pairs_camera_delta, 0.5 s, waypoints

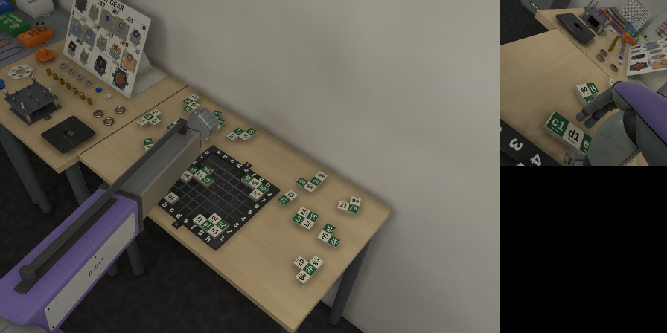R -233 -37 1457, -5 66 75, -79 -49 38, 39, tips 15 21 122, 24 74 123, 6 75 123, -8 31 78, -18 32 70. Base. Camera 1907, 2 -67 -74

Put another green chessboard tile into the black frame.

position x=-6 y=-4 z=+10 rotation rx=+0.4 ry=-0.5 rz=-0.5 grip=-1 thumb thumb_x=+0 thumb_y=+0 thumb_z=+0 index index_x=+0 index_y=+0 index_z=+0 middle middle_x=+0 middle_y=+1 middle_z=+0 ring ring_x=+0 ring_y=+0 ring_z=+0 little little_x=+0 little_y=+0 little_z=+1 | base forward=+0 left=+0 turn_left=+0.0
